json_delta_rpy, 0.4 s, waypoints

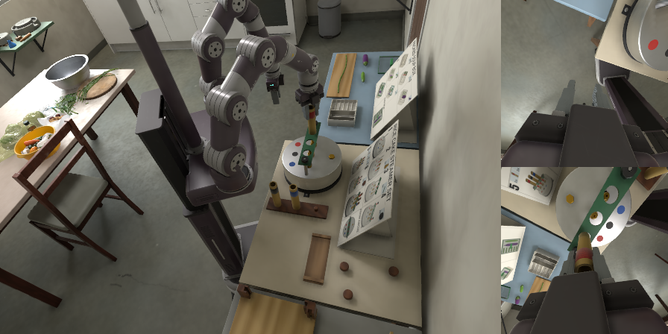R 393 85 281, 0 0 -100, -96 -26 0, 31. L 292 306 228, 0 -1 -100, -32 -95 1, 36. Base. Camera 181 -862 1116, -6 67 -74, 97 -15 -21

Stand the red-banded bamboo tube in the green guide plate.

{"right": {"position": {"x": -0.6, "y": -0.2, "z": -6.5}, "grip": 0.22}, "left": {"position": {"x": -0.1, "y": 0.0, "z": 0.0}, "rotation": {"roll": 0.1, "pitch": 0.0, "yaw": 0.0}}}
